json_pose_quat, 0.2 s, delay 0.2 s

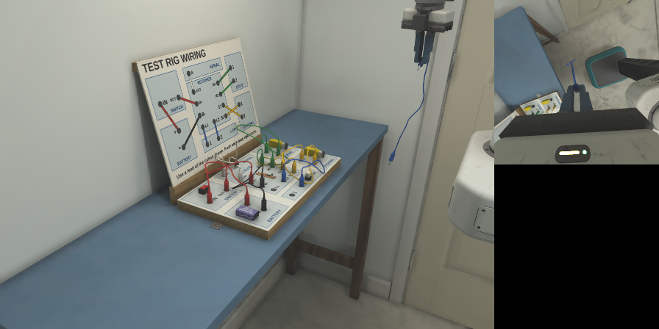R 330 -260 1135, -2 -7 -100, -96 29 0, 10. Base. Camera 138 908 1346, 48 -77 -43, -85 -53 0
{"arm": {"position": [0.330, -0.260, 1.135], "rotation": [0.031, 0.596, -0.802, 0.023], "gripper": 0.010}, "base": [0.000, 0.000, 0.000]}

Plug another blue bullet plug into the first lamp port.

{"arm": {"position": [0.336, -0.227, 1.058], "rotation": [0.096, 0.604, -0.788, 0.073], "gripper": 0.000}}
